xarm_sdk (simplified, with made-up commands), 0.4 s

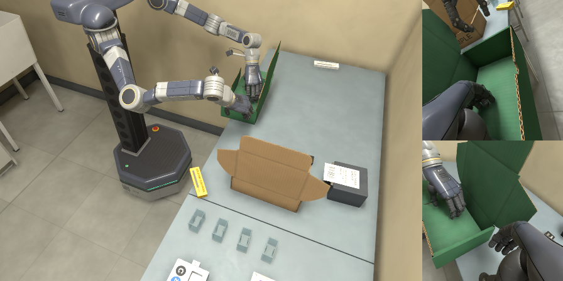R 627 -189 988, -20 24 -95, 80 60 -2, 46, tips 15 16 124, 21 77 125, 4 77 125, -12 77 122, -28 79 109. L 608 44 897, -1 1 -100, -46 89 1, 68, tips 15 -5 124, 21 -88 126, 4 -88 125, -12 -90 122, -28 -91 109. Base. Camera 880 -1022 1783, -26 61 -74, 92 40 0
right.set_servo_cartesian([626.9, -189.3, 987.9, -178.8, -18.1, 126.4])
right.set_gripper_position(404)
right.move_thumb(14.7, 16.5, 124.3)
right.move_index(20.9, 76.9, 125.4)
right.move_middle(3.7, 77.3, 125.1)
right.move_ring(-12.1, 77.4, 121.6)
right.move_little(-27.7, 79.5, 108.9)
left.set_servo_cartesian([608.2, 43.8, 897.5, 179.4, -0.2, -152.8])
left.set_gripper_position(604)
left.move_thumb(15.0, -4.6, 124.4)
left.move_index(21.0, -88.0, 125.6)
left.move_middle(4.1, -87.7, 124.8)
left.move_ring(-12.3, -90.0, 121.8)
left.move_little(-27.7, -91.3, 108.5)
base.move(0.0, 0.0, 0.0)

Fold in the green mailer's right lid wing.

right.set_servo_cartesian([645.6, -206.5, 984.1, -172.5, -33.1, 103.7])
right.set_gripper_position(405)
right.move_thumb(14.0, 15.9, 124.5)
right.move_index(20.9, 76.8, 125.4)
right.move_middle(3.8, 76.7, 125.0)
right.move_ring(-12.0, 77.5, 121.6)
right.move_little(-27.9, 79.6, 108.9)
left.set_servo_cartesian([606.7, 45.7, 876.3, 175.6, -0.4, -152.6])
left.set_gripper_position(680)
left.move_thumb(15.1, -4.3, 124.4)
left.move_index(20.9, -95.0, 125.6)
left.move_middle(3.0, -97.7, 126.8)
left.move_ring(-12.4, -89.4, 121.8)
left.move_little(-27.7, -91.3, 108.6)
base.move(0.1, -0.1, 0.0)
